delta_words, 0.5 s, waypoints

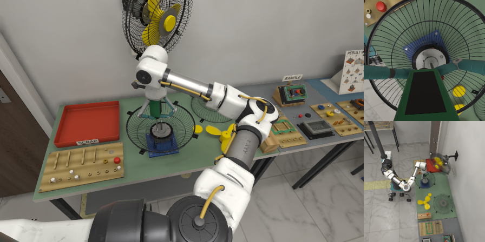R -76 604 583, -1 100 3, 68 -2 73, 26, tips 0 -20 165, 18 8 166, -16 9 165. Base. Camera 1601, 4 72 69, 100 -6 0

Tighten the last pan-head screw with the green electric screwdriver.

R right 33 up 2 near 15 cw 5 close 15t500525483i467487478m526481480 B500500500
